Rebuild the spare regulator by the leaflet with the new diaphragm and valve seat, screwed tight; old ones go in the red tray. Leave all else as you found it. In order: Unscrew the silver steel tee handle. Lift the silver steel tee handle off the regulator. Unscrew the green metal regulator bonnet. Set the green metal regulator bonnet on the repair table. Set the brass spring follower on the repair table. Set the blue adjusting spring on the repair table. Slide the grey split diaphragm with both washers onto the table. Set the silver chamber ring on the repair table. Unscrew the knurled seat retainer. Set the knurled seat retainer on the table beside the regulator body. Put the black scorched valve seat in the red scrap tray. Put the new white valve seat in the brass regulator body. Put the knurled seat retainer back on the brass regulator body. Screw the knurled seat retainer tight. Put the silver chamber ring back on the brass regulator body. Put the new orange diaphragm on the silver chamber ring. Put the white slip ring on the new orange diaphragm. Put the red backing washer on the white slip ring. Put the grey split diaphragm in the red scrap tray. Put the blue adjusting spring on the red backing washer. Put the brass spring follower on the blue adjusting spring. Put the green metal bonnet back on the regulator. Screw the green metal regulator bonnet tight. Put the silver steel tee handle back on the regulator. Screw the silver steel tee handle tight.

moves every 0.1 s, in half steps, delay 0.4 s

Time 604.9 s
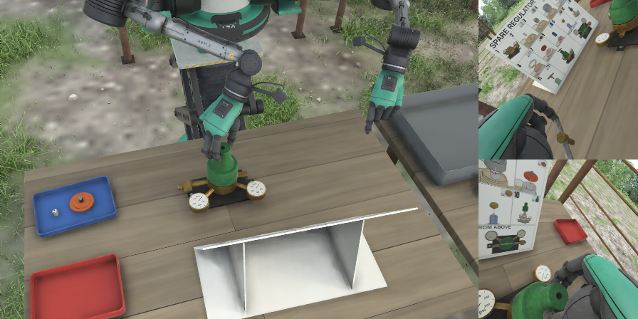C550 R499706429499600499452499412032t515522624i524570626m506569625r490540559l479539554e432635473 L597710464500600500531500595043t515492624i515414625m506455563r490457556l478458551e621677568

R501498504502394500500
R501498504500404498500t502519496m499490497r500502499l500501499
R501498504502410498500
R502498502502414498500
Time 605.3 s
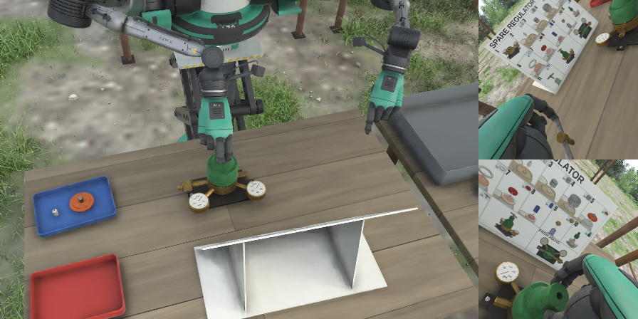C550 R499706429499600500531500405032t514522624i524570626m506570625r490541556l479540552e411641477 L597710464500600500531500595043t515492624i515414625m506455563r490457556l478458551e621677568

R502498502502416498500e494556485
R502498502502410500500e510572473 Le500502500
R500498502502400500500
R500498502502392500500
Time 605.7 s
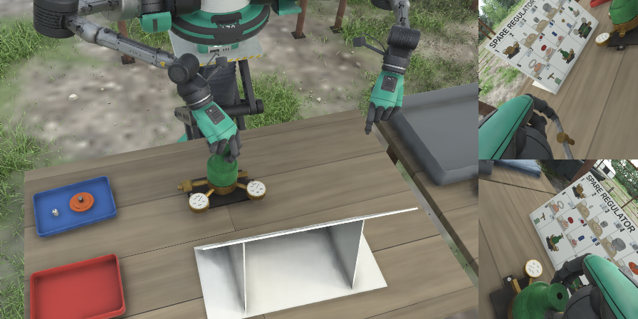C550 R499706429499600499585500447032t514522624i524570626m505570625r490543556l478541551e403650478 L597711464500600500531500595043t515492624i515414625m506455563r490457556l478458551e621677568

R499498504500390500500
R500498502500390500500
R500498502500390500500
R500498502500410500500e592498477
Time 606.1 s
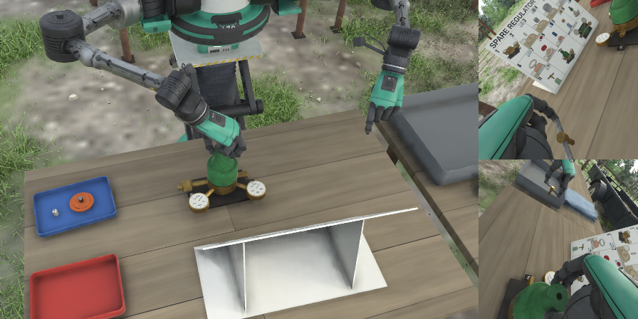C550 R499706429499600500599501516032t515522624i524570626m505569625r490543556l478541551e410662471 L597710464500600500531500595043t515492624i515414625m506455563r490457556l478458551e621677568

R500498502500452500500
R498498502500486502500
hold
hold
